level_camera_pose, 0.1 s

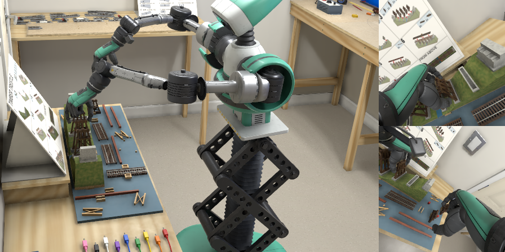R -293 778 1931, 1 100 -1, -96 0 -28, 39, tips 15 10 124, 14 83 125, 7 44 74, -10 40 66, -22 39 60. L -351 862 1690, 1 100 2, 96 -1 29, 38, tips 16 -11 125, 15 -83 125, 6 -44 65, -10 -42 57, -22 -42 52. Base. Camera 981, 3 46 89, 100 -6 0
R427695733501600499404500472039t500500500i500500500m500500500r500500500l500500500 L412715673501600502596499529038t500500500i500500500m500500500r500500500l500500500 B500500500

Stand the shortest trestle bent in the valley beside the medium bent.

Rt499499500i500501500 L412715673501600502596499529040t499501500i500499500m500500506r500501504l501502506
